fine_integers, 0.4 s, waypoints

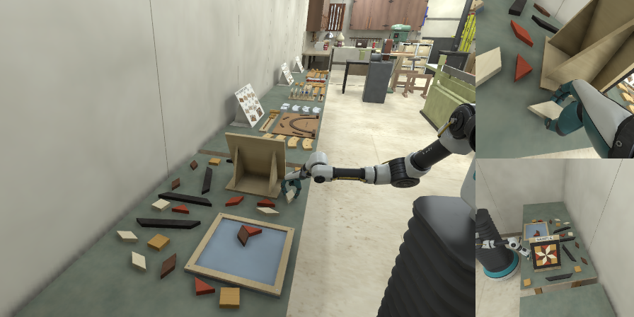R 444 -530 27, 0 0 -100, 83 -55 0, 36, tips 15 21 124, 23 72 125, 6 72 125, -9 40 59, -21 39 53. Base. Camera 587 611 745, 8 -90 -43, -99 -10 1
44409,-52985,2708,27659,14883,20,3563,1537,2139,12427,2321,7230,12545,588,7173,12542,-941,4014,5865,-2096,3916,5323,0,0,0

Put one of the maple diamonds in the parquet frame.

42936,-51235,7516,27938,13127,307,2103,1537,3540,12126,2312,6623,12443,588,6469,12340,-1039,4166,5675,-2055,3988,5224,1,6,2
